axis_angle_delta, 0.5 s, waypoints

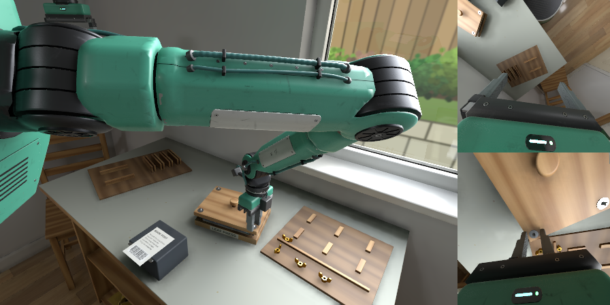R 354 -535 68, -1 1 -100, 75 -66 -1, 26. L 606 19 541, 0 0 -100, 0 100 0, 110. Base. Camera -252 -444 614, 90 -1 -45, -1 -100 1

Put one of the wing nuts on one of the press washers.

right position: -0.3 -0.3 1.5; rotation: 0.00 -0.05 1.00 8.0; gripper: 2.6
left position: 0.0 0.0 0.0; rotation: -0.94 0.32 -0.10 0.1
base: 0.0 0.0 0.0
